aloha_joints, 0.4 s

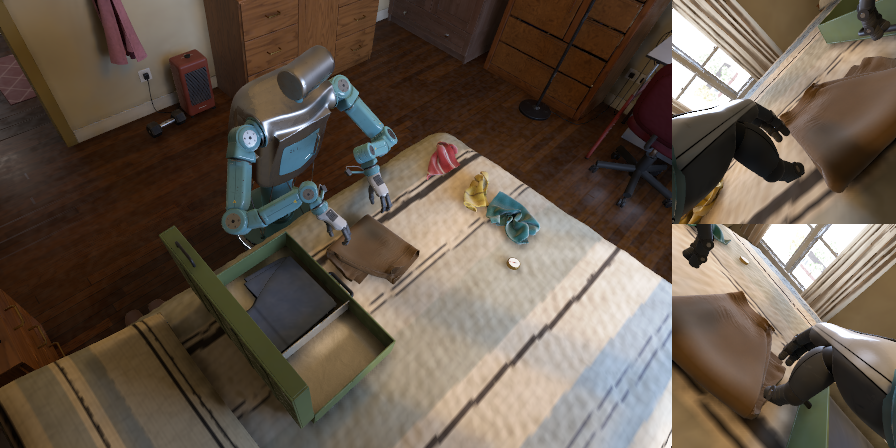R joints 58 40 -44 127 26 -86 48, 567 -161 117, 16 3 -99, 97 17 17, 47, tips 15 16 124, 21 78 125, 4 78 125. L joints 65 23 -56 121 16 -97 56, 564 70 116, 16 -1 -99, -98 12 -16, 47, tips 15 -15 124, 21 -78 126, 4 -78 125. Torso joints 118. Base. Camera 1154 -902 1409, -39 48 -79, 71 70 7
[1.133, 0.410, -0.971, 2.115, 0.271, -1.697, 0.975, 0.49, 0.015, -0.015, 0.124, 0.021, -0.078, 0.126, 0.004, -0.078, 0.125, 1.013, 0.707, -0.775, 2.218, 0.458, -1.494, 0.836, 0.49, 0.015, 0.016, 0.124, 0.021, 0.078, 0.125, 0.004, 0.078, 0.125, 0.118, 0.000, 0.000, 0.000]

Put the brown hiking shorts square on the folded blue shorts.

[1.017, 0.370, -1.115, 2.136, -0.018, -1.679, 1.120, 0.50, 0.015, -0.015, 0.124, 0.021, -0.078, 0.125, 0.004, -0.077, 0.125, 0.859, 0.742, -0.844, 2.260, 0.217, -1.352, 0.930, 0.49, 0.015, 0.015, 0.124, 0.021, 0.077, 0.125, 0.004, 0.077, 0.125, 0.119, 0.000, 0.000, 0.000]
